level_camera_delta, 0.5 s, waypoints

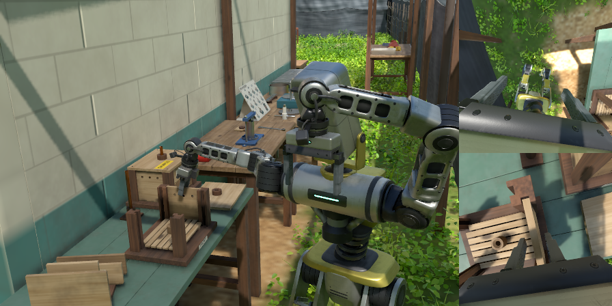R -229 734 1821, -27 96 10, 31 -1 95, 38. L 170 396 987, 0 100 0, -79 0 61, 110. Base. Camera 906, -1 30 95, 100 5 0

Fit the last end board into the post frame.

R470435444501495502500 L500500500 B500500500
